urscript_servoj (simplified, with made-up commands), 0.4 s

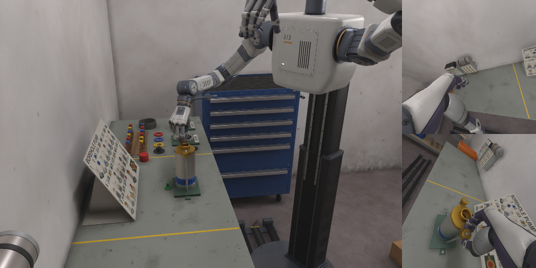R joints -10 51 -4 115 58 -57 -16, 431 -314 1006, -1 0 -100, 82 57 0, 21, tips 14 29 124, 24 65 125, 7 65 124, -10 40 61, -21 40 55. L joints 117 45 -76 101 85 -98 55, 530 190 1497, 0 0 -100, -100 0 0, 96, tips 15 12 123, 21 -106 124, 4 -106 125, -13 -107 122, -28 -104 102. Torso joints 914. Base. Camera 1175 795 1589, -56 -74 -39, -80 61 -1
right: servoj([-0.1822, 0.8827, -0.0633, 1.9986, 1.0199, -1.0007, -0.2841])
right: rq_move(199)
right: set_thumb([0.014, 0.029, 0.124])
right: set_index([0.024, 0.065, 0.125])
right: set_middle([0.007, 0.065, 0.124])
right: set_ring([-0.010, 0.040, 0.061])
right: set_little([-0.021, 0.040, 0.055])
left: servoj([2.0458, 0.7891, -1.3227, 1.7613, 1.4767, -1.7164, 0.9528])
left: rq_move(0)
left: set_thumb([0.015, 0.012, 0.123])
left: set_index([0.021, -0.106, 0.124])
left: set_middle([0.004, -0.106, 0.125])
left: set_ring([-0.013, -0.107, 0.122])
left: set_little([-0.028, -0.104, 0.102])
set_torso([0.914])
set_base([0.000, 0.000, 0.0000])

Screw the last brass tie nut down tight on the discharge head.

right: servoj([-0.1981, 0.4570, -0.0131, 2.1716, 0.1348, -1.3566, 0.5495])
right: rq_move(240)
right: set_thumb([0.016, 0.038, 0.121])
right: set_index([0.023, 0.062, 0.124])
right: set_middle([0.007, 0.062, 0.123])
right: set_ring([-0.010, 0.041, 0.057])
right: set_little([-0.021, 0.041, 0.053])
left: servoj([2.0446, 0.7869, -1.3242, 1.7579, 1.4748, -1.7153, 0.9511])
set_base([0.000, 0.000, -0.0002])
